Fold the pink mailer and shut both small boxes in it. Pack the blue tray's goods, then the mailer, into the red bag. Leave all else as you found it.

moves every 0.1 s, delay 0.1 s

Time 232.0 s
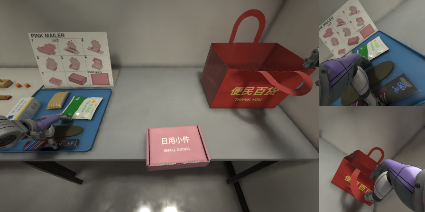C549 R608549320500597524501476597045t515517624i521577625m504577625r487577622e624514212 L393623318500600500505500400095t518521617i521385619m504384620r487384616e374540231 E500549

R469488469483497505500 L499501499t498490506i500513506m500512505r500512505
R469492469482496505500 L499501499i500514504m500514504r500512503
R470499472481495504500 L500501499t499487504i500511501m500515502r500510501
R471507475481494503500 L500501499t499484504i500511500m500512501r500512500
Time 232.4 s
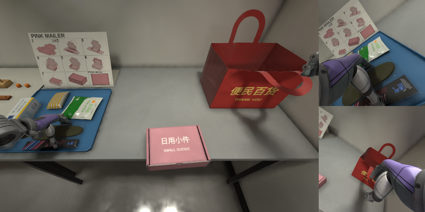C549 R594545306492600499496500600045t515517624i521577625m504577625r487577622e624515214 L393622318500600501505501400095t517517621i521401626m504394625r487398622e374539231 E500549

R472515478482494502500 Lt499487503i500511500m500511501r500511500
R473521479482494501500 L499501500t499501499i500511500m500513500r500512500
R475527480482494502500 Li500505500m500512500r500505500
R477533481482494503500 Li500505500m500506500r500505500
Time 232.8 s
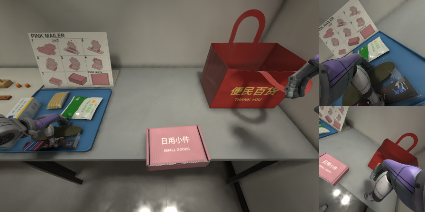C549 R582552295491596472487526596045t515517624i521577625m504577625r487577622e625521223 L393622318500600500505500400088t517514622i521412625m504408625r487411622e374539231 E500549

R479540481482495503500 L500501499t498500500m500505500
R482545481483497503500 Lt498493502i500505500m500502500r500506500
R486546483486499503500 Lt499477505i500512500m500506500
R488549482487501503500 Lt500462505i500520498m500510499r500505500
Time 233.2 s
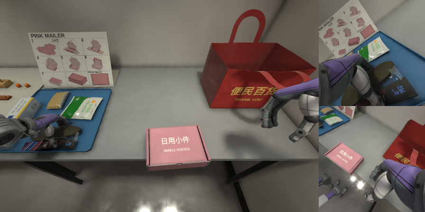C549 R573570286488585448479549585045t515517624i521577625m504577625r487577622e625528229 L393622318500600500505500400084t516514622i521415625m504413625r487414622e374539230 E500549

R492548483490504503500 Lt500461503i500520497m500511499r500505500
R494545485492505503500 Lt501460499i499521495m500515498r500509500
R497528491495503502500 Lt501471497r500512500
R499508498 Lt501485496i500509499m500510499r500512500
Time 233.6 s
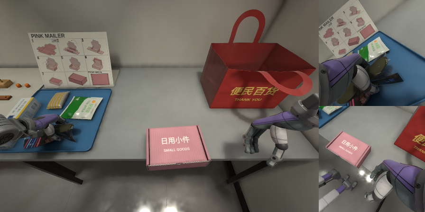C549 R569589279482575436481561577045t515517624i521577625m504577625r487577622e625530229 L393621318500600499505499400028t516477626i520439622m504429623r487422622e374538231 E500549

R500501500 Lt501490495i500513500m500516500r500514500
Lt500499498i500509502m500513501r500515500
Lt499503500i500506501r500517500
Li500504501m500505501r500515499
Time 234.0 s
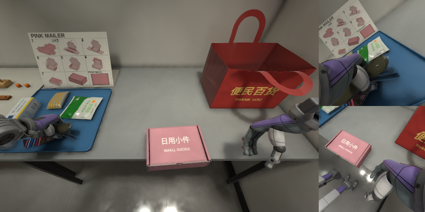C549 R570590278482575436481561577045t515517624i521577625m504577625r487577622e626530229 L393622318500600500505500400008t516471623i520449624m504445624r487440622e374539230 E500549

Lt499502500r500510499
Li500503500m500504500
Lt500502501i501501500m500502500
R500502499500501500500 L500499500
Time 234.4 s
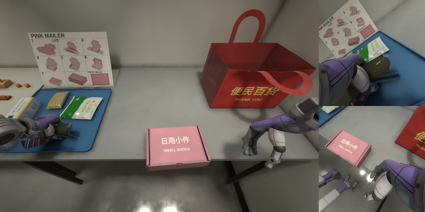C549 R570590278482575437481561577045t515517624i521577625m504577625r487577622e625530229 L393622318500600500505500400009t515476623i520452625m504449624r487452622e374539230 E500549

R498519493497504501500 L500490500i500501500m500501501
R497538486494507503500 L500479500t500497500i500502500m500502501
R499548481494509503500 L500469500m500503500
R501548480496511501500 L501463500t500496500
